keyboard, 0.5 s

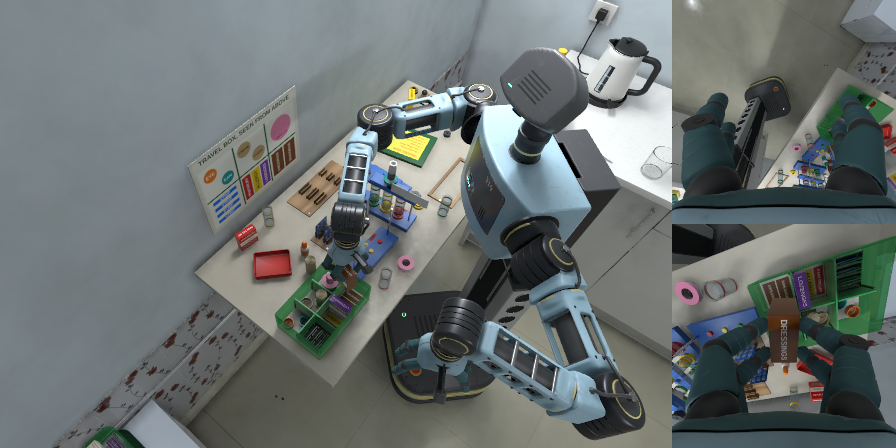R 38 1006 564, 0 100 1, -81 0 -59, 28, tips 19 -22 130, 19 22 131, -19 22 131, -19 -22 131. L 198 872 268, 0 100 1, -97 0 24, 112, tips 19 66 131, 19 -66 131, -19 -66 131, -19 66 131. Base. Camera 1190, 1 82 57, 100 -1 0

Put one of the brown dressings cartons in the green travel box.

R> d5 f21 s12 q10 x15
